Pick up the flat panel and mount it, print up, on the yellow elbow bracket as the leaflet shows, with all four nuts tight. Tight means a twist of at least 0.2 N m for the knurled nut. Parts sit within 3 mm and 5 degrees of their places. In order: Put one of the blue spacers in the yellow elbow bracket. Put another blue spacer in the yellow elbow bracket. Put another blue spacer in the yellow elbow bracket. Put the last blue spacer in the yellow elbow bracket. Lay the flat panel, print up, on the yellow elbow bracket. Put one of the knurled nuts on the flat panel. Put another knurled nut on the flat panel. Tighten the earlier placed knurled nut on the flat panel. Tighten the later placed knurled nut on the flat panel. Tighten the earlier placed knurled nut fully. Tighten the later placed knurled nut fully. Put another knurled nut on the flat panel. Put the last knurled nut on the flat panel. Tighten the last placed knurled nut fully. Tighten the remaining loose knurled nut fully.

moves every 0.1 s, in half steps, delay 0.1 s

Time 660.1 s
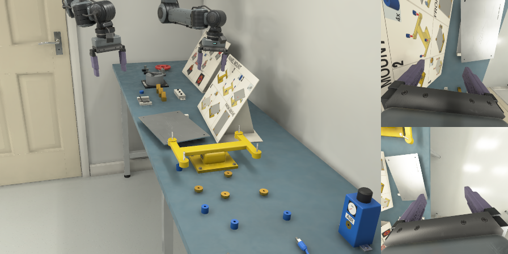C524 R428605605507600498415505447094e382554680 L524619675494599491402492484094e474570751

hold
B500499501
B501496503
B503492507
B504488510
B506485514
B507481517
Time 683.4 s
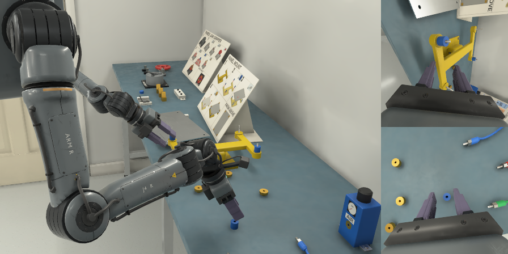C524 R536668478549587508516500401044e450616406 L485653565576563515565427478044e376594611

R500536500 L497504482552540496500
R500524500 L497504480552538498500
R500510500 L497506482552536498500
L498504484554536498500
L495504483554536498500
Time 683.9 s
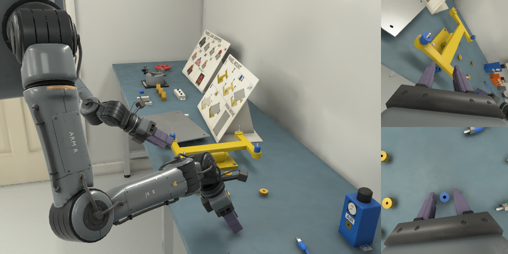C524 R536675478549587508516500401044e452615405 L484654561582555515548448429044e381595610

L495506483554532498500
L497508482554530496500
L498522484546526497500
L498542490534518499500
L499550494520510499500
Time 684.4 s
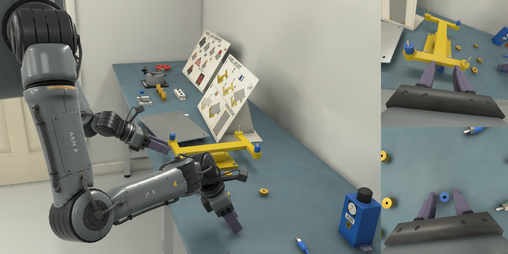C524 R536675478549587508516500401044e452615405 L483657556588545514520490403044e385598607

L497546496508504499500e511514482
L500532498
hold
L500502500
hold
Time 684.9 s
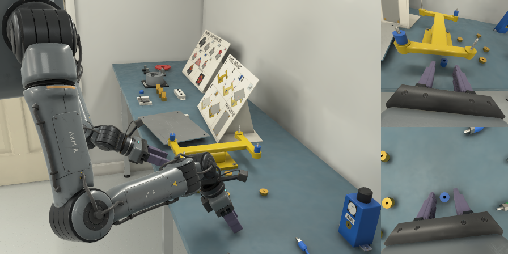C524 R536675478549587508516500401044e452615405 L483667555589543514516500401044e388601602

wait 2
R500500500500500500460
R500500500500500500460
R500500500500500500460
hold
R500500500500500500465
hold
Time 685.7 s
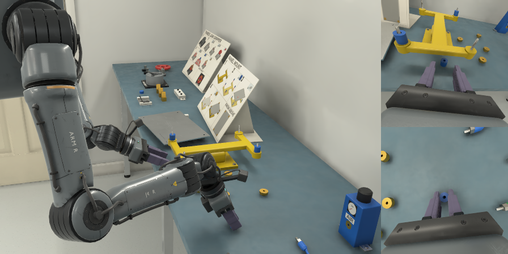C524 R536675478549587508516500401020e452615405 L483667555589543514516499401044e388601602

hold
hold
R500488502 L510504502
R497470505500498500500 L527514504
R484460525500490502500e486510512 L541520506
R464460554499478504500e484514527 L546520507500500502500
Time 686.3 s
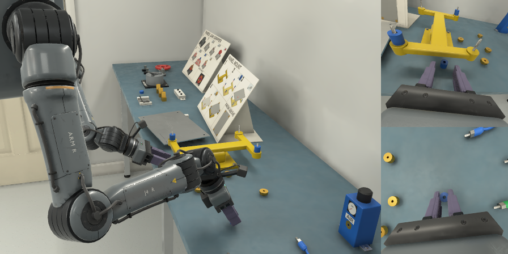C524 R534669481548587509519500402020e450616406 L488670556589543514516499401044e390602601

R447464579499468504500e485516537 L542518508
R443464590498464502500e486516543 L533516507
R441464588498464502500 L523512503
R439464588500464502500 L510504502
R439464588500464502500
